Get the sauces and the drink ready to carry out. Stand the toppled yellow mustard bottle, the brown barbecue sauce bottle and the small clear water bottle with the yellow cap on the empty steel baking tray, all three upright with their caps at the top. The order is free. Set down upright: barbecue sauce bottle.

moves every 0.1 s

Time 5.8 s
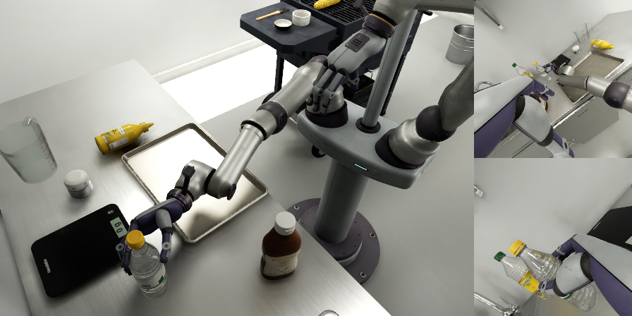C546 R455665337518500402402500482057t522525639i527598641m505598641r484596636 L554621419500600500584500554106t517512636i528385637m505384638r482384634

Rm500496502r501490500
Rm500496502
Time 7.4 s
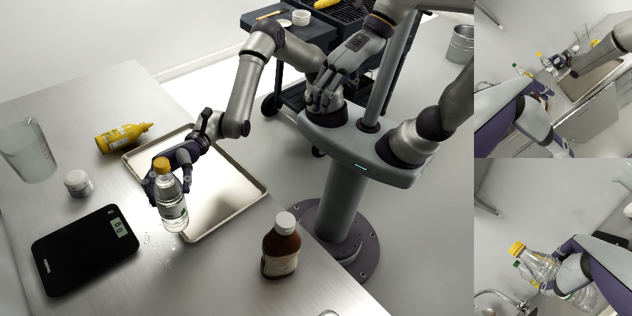C546 R465647370520500402402500480056t521524640i527597642m506596643r484595637 L554621419500600500584500554106t517512636i528385637m505384638r482384634

R505499549500495500500
R505502547500495500500
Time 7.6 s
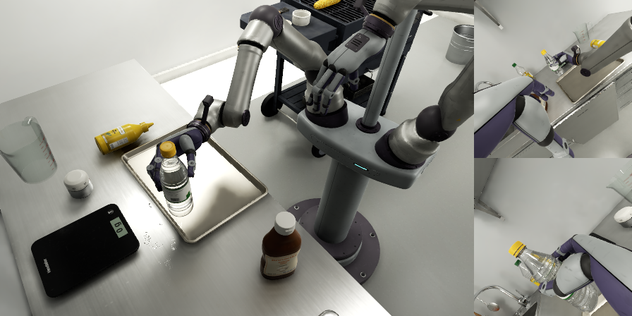C546 R466647381523500403403500477056t521524640i527597642m505596643r484595637 L554621419500600500584500554106t517512636i528385637m505384638r482384634

R504507542500496500500
R503510536500496500500
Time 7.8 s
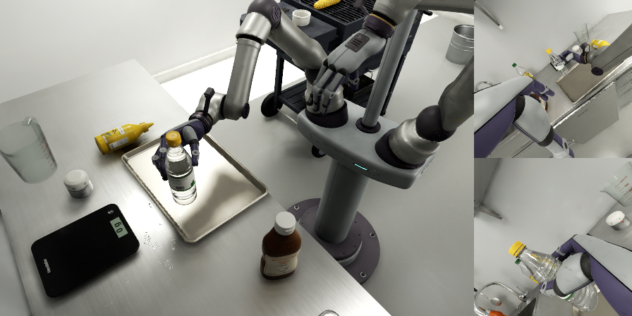C546 R467649390525501403403500475056t521524640i527597642m506596643r484595637 L554621419500600500584500554106t517512636i528385637m505384638r482384634

R502514527
R502516520499498500500
